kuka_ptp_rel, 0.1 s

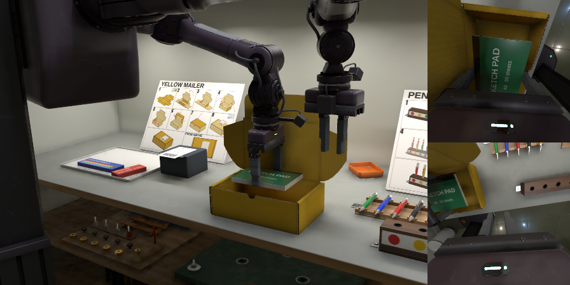R joints 95 47 -103 96 -81 2 124, 498 -238 1012, 0 0 -100, 26 -97 0, 24. L joints 82 0 -107 68 -71 -1 90, 487 -41 903, 0 0 -100, -93 -36 0, 104. Torso joints 829. Base. Camera -215 -847 1264, 54 80 -25, 82 -57 -5

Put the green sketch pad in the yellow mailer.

R: PTP_REL {A1 -0.02, A2 -0.03, A3 -0.01, A4 -0.06, A5 0.03, A6 0.00, A7 -0.03}
L: PTP_REL {A1 -2.07, A2 -0.92, A3 -1.19, A4 -2.63, A5 1.79, A6 -0.55, A7 -1.39}
L: GRIP(94.7)
